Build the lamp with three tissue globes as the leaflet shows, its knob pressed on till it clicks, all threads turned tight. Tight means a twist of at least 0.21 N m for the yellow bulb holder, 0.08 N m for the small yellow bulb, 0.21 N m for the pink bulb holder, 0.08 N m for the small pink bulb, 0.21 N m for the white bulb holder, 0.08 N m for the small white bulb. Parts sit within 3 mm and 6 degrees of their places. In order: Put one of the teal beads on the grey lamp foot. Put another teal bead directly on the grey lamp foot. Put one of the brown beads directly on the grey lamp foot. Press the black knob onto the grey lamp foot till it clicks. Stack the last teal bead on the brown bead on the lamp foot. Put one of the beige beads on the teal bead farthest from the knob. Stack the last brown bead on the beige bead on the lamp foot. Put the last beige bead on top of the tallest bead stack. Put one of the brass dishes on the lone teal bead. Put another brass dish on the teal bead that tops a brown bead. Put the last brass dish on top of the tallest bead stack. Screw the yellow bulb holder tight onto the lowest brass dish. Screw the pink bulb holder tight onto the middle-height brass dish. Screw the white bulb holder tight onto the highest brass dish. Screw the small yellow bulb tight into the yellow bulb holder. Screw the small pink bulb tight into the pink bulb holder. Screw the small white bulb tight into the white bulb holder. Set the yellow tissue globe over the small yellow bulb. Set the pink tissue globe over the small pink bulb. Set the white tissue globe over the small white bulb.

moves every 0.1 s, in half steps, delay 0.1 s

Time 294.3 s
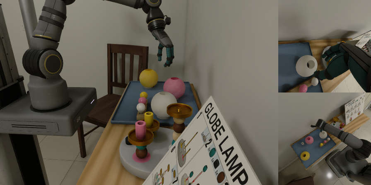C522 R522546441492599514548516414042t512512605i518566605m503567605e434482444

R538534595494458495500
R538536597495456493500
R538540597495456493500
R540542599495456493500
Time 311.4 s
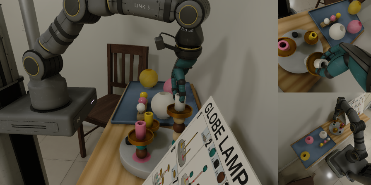C522 R526556374498590457502543590025t513520604i518558605m503558605e460497405

R509498495498632500500
R507498495498630500500
R507500493498630502500
R505500492498630502500
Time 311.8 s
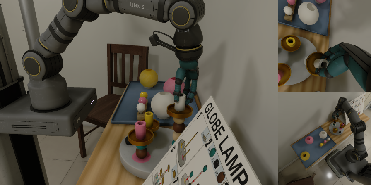C522 R526556373465590475573543553025t513520604i517558605m503557605e458494409

R503500490500632502500
R501500490500632500500
R499500492500632502500
R497500492500630502500e506498539
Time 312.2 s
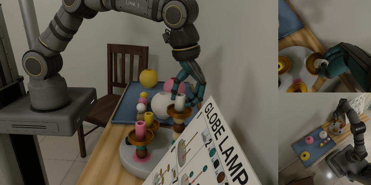C522 R527556373457590504590543493025t513520604i517558605m503557605e458493412

R495500493500630502500e512504541
R495500493500632502500
R492500495500632502500
R492500497502632502500
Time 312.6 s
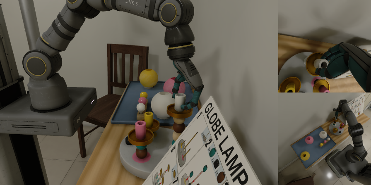C522 R526556372477590536549543424025t513520604i517557605m502557605e459493421

R492500499502630502500
R492500501502630500500
R492500501502632500500
R492500503502632500500
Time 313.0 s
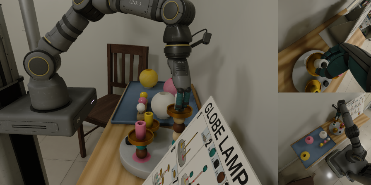C522 R526556372511591541479542412025t512520604i517558605m502557605e462496425

R493500505504632500500
R495500508504630498500
R495500508502630498500e524530501
R497500508502620498500
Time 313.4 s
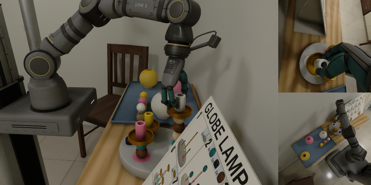C522 R526556373535590524427543447025t512520604i517558605m502557605e465499426

R499500508502604498500
R500500504502568498500
hold
Rt501523493
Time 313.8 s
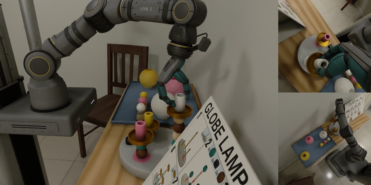C522 R525556373543590498410543502025t513520604i517558605m503557605e469504426

hold
hold
Rt500512497i500492498m501495498
Rt501500500i500501500m500501500
Rt500499500
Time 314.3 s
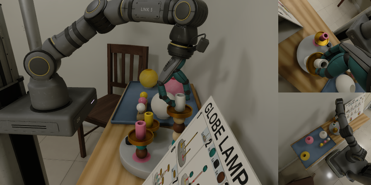C522 R525556373542590497410543506026t513519604i518558606m503557605e469504425

R500498500500496498500t500499500i500501500m500502500
R500500498500476498500t500499500i500502500m500503500
R502500496500448498500t500498500i500502500m500503500
R503500494500414500500t500494500i500507500m500507500
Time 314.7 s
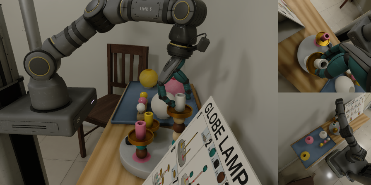C522 R526556373543590503410544494031t513517604i518561606m503560605e468503426

R505498492500390500500
R505498490500376500500t500497500m501504500
R507500493500370500500i500501500
R507500495498368500500t500501500i500499500e480476498
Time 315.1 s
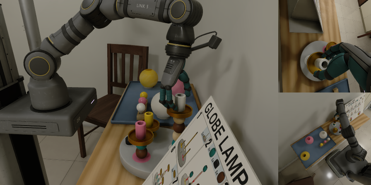C522 R526556373534590528431544443042t513512604i518567606m503566605e466500426

R508498497498368500500
R508498499500370500500
R510500499500370500500
R510500501500370500500
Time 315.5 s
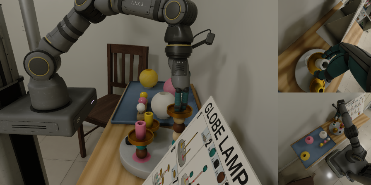C522 R527556373503590543494544410040t513513604i518566606m504566605e462496424

R508498503500368500500
R506498505500368500500
R506498505500368500500
R505498507500370498500
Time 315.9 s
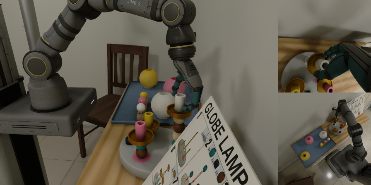C522 R527556373467590528568544441040t513513604i518566606m504566605e459493417

R503500508500370500500
R499500508500370500500e501504474
R497500508500368500500
R497500508500368500500
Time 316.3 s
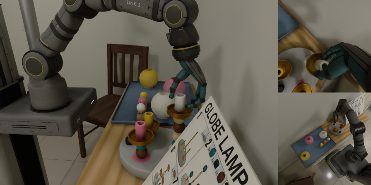C522 R527556374457590496590544508040t513513604i518566606m504566605e458493412

R495500506500368500500
R493500505500370500500
R492500503502370500500
R492498503500370500500
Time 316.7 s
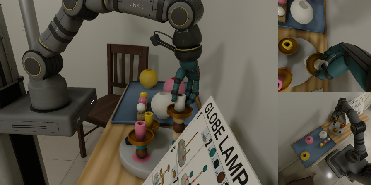C522 R526556374470590468563544564040t513513604i518566606m504566605e459494409

R492500501500368502500
R492500499500368502500
R492500497500370502500
R492500495500380500500
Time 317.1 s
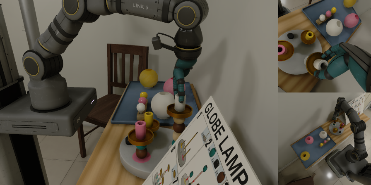C522 R526556374502590456496544590040t513513604i518566606m504566605e459496405

R494500497500398500500
R496498498500434500500
R498498498500468500500
hold
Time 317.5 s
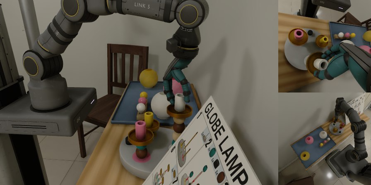C522 R526556374526590465447544573040t513513604i518566606m504566605e459496404

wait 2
R500500500500500500500t500503500i500496500m500497500
Rt500505500i500494500m500495500
Ri500494500m500495500
Rt500504500i500494500m500495500
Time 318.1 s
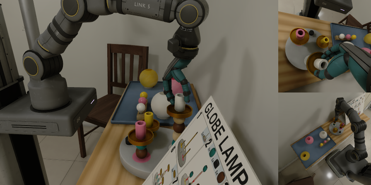C522 R526556373526590465447544572033t513516604i518561606m504562605e459496404

Rt500499500i500494500m500495500
Ri500499500m500495500
Rm500495500
Rt500502500i500495499m500499500
Rt501511498i499489497m500497498
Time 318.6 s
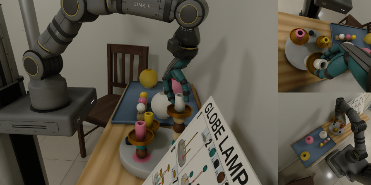C522 R526556374526590465447544573030t513516605i518559606m504557606e459496405

R502500498500504500500t501520495i499484495m500494497
R502500498500526500500t502525493i499482494m500491497
R504498500500552500500t502523493m500491497
R508498501500586500500e505502509
R510500501498610500500
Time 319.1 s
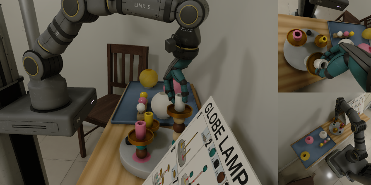C522 R526556374520590462457543579026t513519604i518557605m503557605e459497404

R510500499498626500500
R510500497498630500500
R509500495498632498500
R509500495498632500500
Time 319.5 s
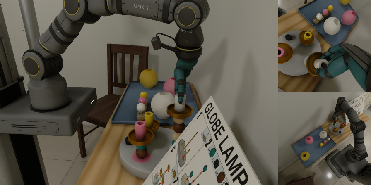C522 R526556374486590460529543586025t513519604i518557605m503557605e460496406

R507500493498632500500
R505500490498630500500
R503500490498630500500
R501500490498630502500
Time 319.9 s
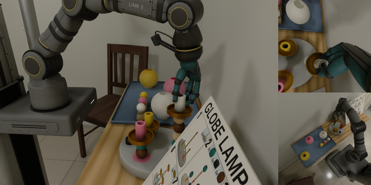C522 R527556373463590479578543546025t513519604i518557605m503557605e458494409

R499500490500632502500e502494536
R497500490500632502500t501522494
R495500491500632502500
R495500491500630502500
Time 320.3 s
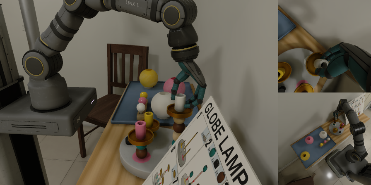C522 R527556373459590512587543475025t513519604i518557605m503557605e458492414

R493500493500630502500
R490500495502632502500
R490500497502632502500
R490500499502632500500
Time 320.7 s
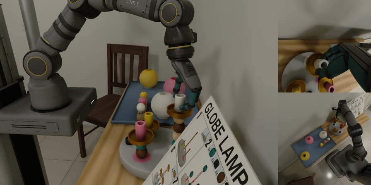C522 R526556372485590540533543416025t513519604i518557605m503557605e460493421

R490500501502630500500
R490500503502630500500e526526523
R491500505502632500500
R493500507502632500500
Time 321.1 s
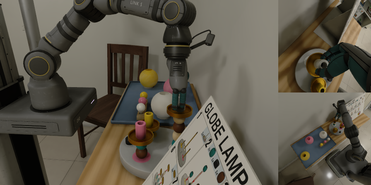C522 R526556372519590539462543418025t512519604i518557605m503557605e464497426

R493500507502632500500
R495500510502628498500
R497500508502620498500
R499500508502604498500t501519494i499485495m501492497
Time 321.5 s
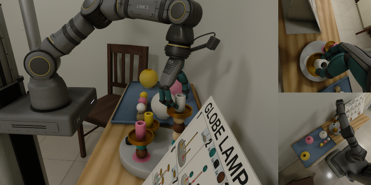C522 R525557373541590513414543471025t513519604i518557605m503557605e467502426

R501500506502568498500t501521494i499484495m501491497
Rt501519494i499485495m501492497
Rt501517496i499487497m501493498
Rt501519495i499485496m501492498
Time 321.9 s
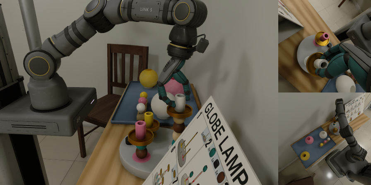C522 R525557373543590497410543506026t512519604i518557605m503557605e469504425

Rt501521494i499484495m501491497
Rt501517496i499487496m500493498
Rt500506499i499496499m500498499
Rt500499500i499501500m500501500
Rt500499500i500502500m500502500
R500500500500496498500t500498500i500502500m500502500
R500500498500474498500t500498500i500502500m500503500
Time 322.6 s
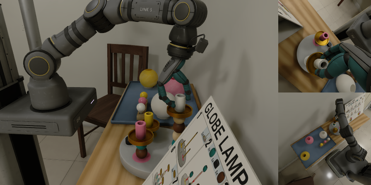C522 R525557373543590497410543506030t513517604i519559606m504559605e468503425

R501500494500448500500t500494500i500506500m500506500
R503500492500414500500t500495500i499508499m500506500
R505498490500390500500t500498500i499505499e487484507
R505498492500374500500i499501500
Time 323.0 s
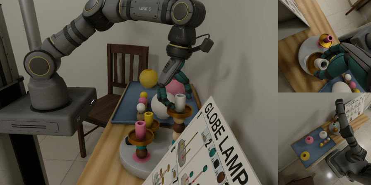C522 R526557373542590513414544474041t512512604i518566605m504565605e467501426

R507498493498370500500
R507500495498368500500
R509500495500368500500
R508498497500368500500
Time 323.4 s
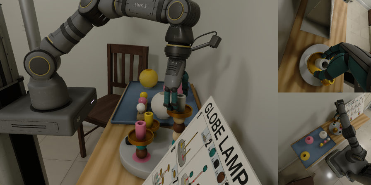C522 R526557373524590536451543424041t512512604i518566606m504566605e464498426

R510498499500370500500
R508498501498370500500
R508500503500370500500
R508500505500368500500
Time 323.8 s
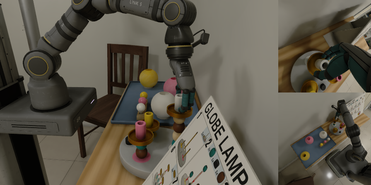C522 R527557373485590541530543415041t512512604i518566606m504566605e460493420

R505500507500368500500e491496471
R503498508500368500500
R503498508500370500500
R501498506500370500500
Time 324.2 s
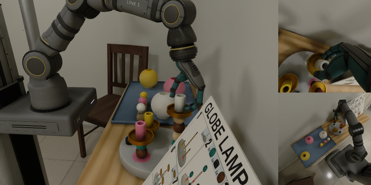C522 R527557374460590517582544464041t512512604i518566606m504566605e458493415

R499500508502368500500
R497500508502368500500
R495500508502368500500
R493500505500370500500
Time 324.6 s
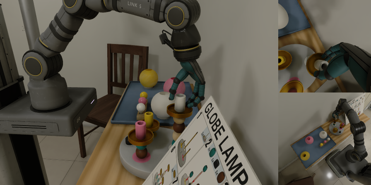C522 R527557374460590483583544535041t512512604i518566606m504566605e458494409

R492500503500370500500
R492498501500368500500
R492500501500368500500e509510491
R490500499500368500500
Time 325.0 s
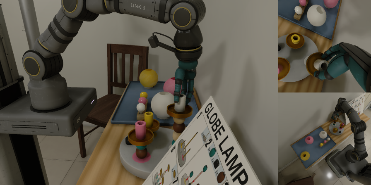C522 R526556374481590461540544580041t512512604i518566606m504566605e459496406

R492500499500372500500
R492500497500380502500
R494500495500396502500
R496500498500432500500
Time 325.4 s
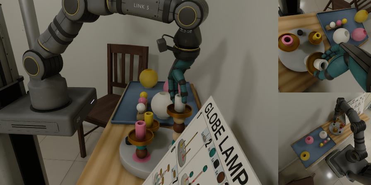C522 R526557374518590460463544582041t512512604i518566606m504566605e460497405

R498498498500468500500
hold
hold
hold
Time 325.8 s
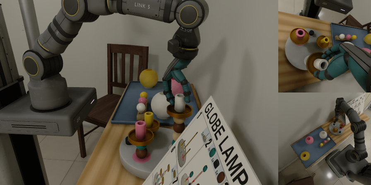C522 R526556374526590465446544572041t512512604i518566606m504566605e459496405

Rt500505500i500494500m500495500
R500498498500500500500
Rt500505500i500494500m500495500
Rt500504500i500494500m500495500
Rt500504500i500499500m500495500
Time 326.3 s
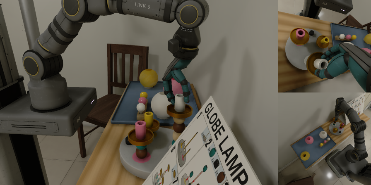C522 R526556373526590465446544572032t513517604i518561606m504561605e459496405

Rt500499500m500495500
Rt500504499i500494498m500499499
Rt501514497i500488497m500496498
Rt502522494i499484495m500493497
R500500498500504500500
R502500500500526500500i499484496m500492497
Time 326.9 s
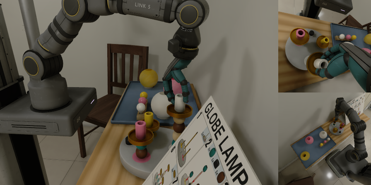C522 R526556373526590465446543572026t512520604i518558605m503558605e459497405

R504500500500552500500t503522493i500483495m500491497
R506500501498586498500t503523493
R508500501498610498500
R510500499498626498500m501491497
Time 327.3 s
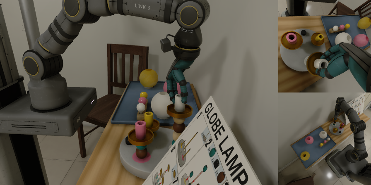C522 R526556374512590458476543587025t512520604i519557605m503558605e460497405

R510500497498630500500
R509500495498632500500
R509500495498632500500
R507500493498632500500e495488526
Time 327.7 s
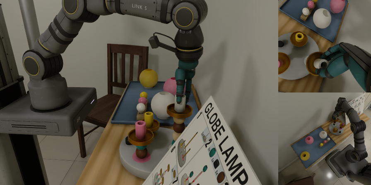C522 R526556373474590465553543573025t512520604i519557605m503558605e459496406

R505500490498630500500e497488530
R503500490498630500500
R501500490500632500500
R501500490500632500500
